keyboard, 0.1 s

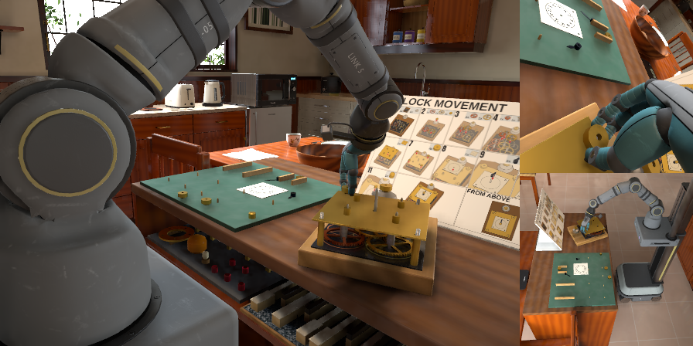R 182 225 735, -1 100 0, 6 0 100, 16, tips 10 22 104, 20 51 106, 5 50 104. Base. Camera 323, 0 26 97, 100 -1 0

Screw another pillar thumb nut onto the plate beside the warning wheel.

> f1 e8 x15 thumb 0 1 -1 index 0 -1 0
